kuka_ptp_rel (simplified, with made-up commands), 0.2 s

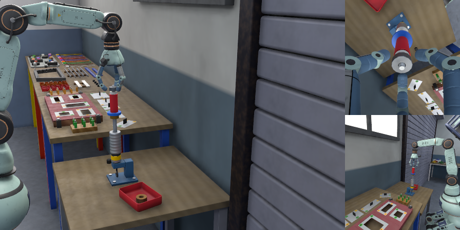R joints 13 -2 90 3 82 -115, 397 -80 410, 0 0 -100, -21 98 0, 45, tips 0 -31 146, 27 16 147, -26 15 146. Torso joints 166. Base. Camera -319 -1431 753, 57 77 -29, 80 -60 0

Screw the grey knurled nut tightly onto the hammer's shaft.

PTP_REL {A1 -0.03, A2 0.04, A3 -0.04, A4 -0.07, A5 0.06, A6 -24.17}
GRIP(46.0)
